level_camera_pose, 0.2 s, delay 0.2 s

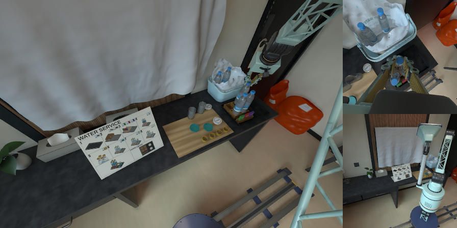R 537 560 770, 13 91 40, 96 -1 -29, 28. Base. Camera 820, 0 76 65, 100 0 0
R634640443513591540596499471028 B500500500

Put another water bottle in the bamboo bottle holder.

R634647443512591539596499471024
